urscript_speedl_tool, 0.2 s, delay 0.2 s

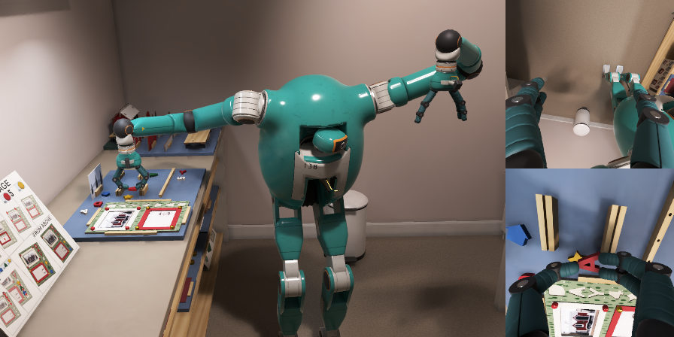R -474 693 1652, 2 100 1, 99 -2 14, 25, tips 0 -23 130, 12 19 131, -12 19 131. L 587 410 1490, 0 100 0, -99 0 -13, 126, tips 0 75 145, 12 -74 147, -12 -74 147. Base. Camera 745, -1 35 93, 100 3 0

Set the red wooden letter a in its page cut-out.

speedl(in_tool([-0.145, -0.042, 0.027, 0.00, -0.03, 0.29]), a=5) # right
rq_move(235) # right
set_thumb([0.000, 0.000, 0.000]) # right
set_index([0.000, 0.000, 0.000]) # right
set_middle([0.000, 0.000, 0.000]) # right
speedl(in_tool([0.000, 0.000, 0.000, 0.00, 0.00, 0.00]), a=5) # left
rq_move(0) # left
set_thumb([0.000, 0.000, 0.000]) # left
set_index([0.000, 0.000, 0.000]) # left
set_middle([0.000, 0.000, 0.000]) # left
set_base([0.000, 0.000, 0.00])
